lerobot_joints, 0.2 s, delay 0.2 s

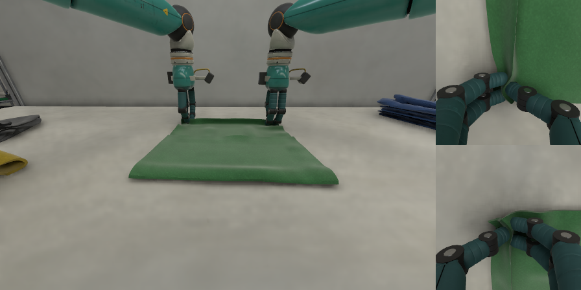R joints 104 44 -71 63 85 -88 -137, 640 -157 816, 1 -1 -100, -100 3 -1, 0, tips 0 -6 140, 12 9 144, -12 8 143. L joints 111 35 -81 52 -86 83 -142, 651 94 816, 0 0 -100, -100 4 0, 0, tips 0 5 140, 12 -9 144, -12 -9 144. Torso joints 388. Base. Head 0 25. Camera 187 0 945, 91 0 -42, 0 -100 0
{"right_j1.pos": 103.8, "right_j2.pos": 44.1, "right_j3.pos": -70.7, "right_j4.pos": 62.9, "right_j5.pos": 85.3, "right_j6.pos": -87.9, "right_j7.pos": -136.8, "right_grip.pos": 0, "right_thumb_x.pos": 0.0, "right_thumb_y.pos": -6.5, "right_thumb_z.pos": 140.4, "right_index_x.pos": 11.5, "right_index_y.pos": 9.1, "right_index_z.pos": 143.7, "right_middle_x.pos": -11.5, "right_middle_y.pos": 8.4, "right_middle_z.pos": 143.4, "left_j1.pos": 111.2, "left_j2.pos": 34.6, "left_j3.pos": -81.5, "left_j4.pos": 51.6, "left_j5.pos": -85.6, "left_j6.pos": 83.2, "left_j7.pos": -141.6, "left_grip.pos": 0, "left_thumb_x.pos": 0.0, "left_thumb_y.pos": 5.1, "left_thumb_z.pos": 140.4, "left_index_x.pos": 11.5, "left_index_y.pos": -8.8, "left_index_z.pos": 143.8, "left_middle_x.pos": -11.5, "left_middle_y.pos": -8.7, "left_middle_z.pos": 143.6, "t1.pos": 388.1, "forward.pos": 0.0, "left.pos": 0.0, "turn_left.pos": 0.0, "pan.pos": 0.1, "tilt.pos": 24.9}

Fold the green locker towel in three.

{"right_j1.pos": 103.4, "right_j2.pos": 44.6, "right_j3.pos": -70.7, "right_j4.pos": 64.3, "right_j5.pos": 85.3, "right_j6.pos": -87.9, "right_j7.pos": -136.1, "right_grip.pos": 0, "right_thumb_x.pos": 0.0, "right_thumb_y.pos": 13.5, "right_thumb_z.pos": 129.4, "right_index_x.pos": 11.5, "right_index_y.pos": -8.8, "right_index_z.pos": 135.5, "right_middle_x.pos": -11.5, "right_middle_y.pos": -8.4, "right_middle_z.pos": 135.3, "left_j1.pos": 110.9, "left_j2.pos": 35.2, "left_j3.pos": -81.6, "left_j4.pos": 53.0, "left_j5.pos": -85.6, "left_j6.pos": 83.1, "left_j7.pos": -140.9, "left_grip.pos": 0, "left_thumb_x.pos": 0.0, "left_thumb_y.pos": -14.9, "left_thumb_z.pos": 128.5, "left_index_x.pos": 11.5, "left_index_y.pos": 10.4, "left_index_z.pos": 134.9, "left_middle_x.pos": -11.5, "left_middle_y.pos": 9.2, "left_middle_z.pos": 135.4, "t1.pos": 387.5, "forward.pos": 0.0, "left.pos": 0.0, "turn_left.pos": 0.0, "pan.pos": 0.1, "tilt.pos": 24.9}
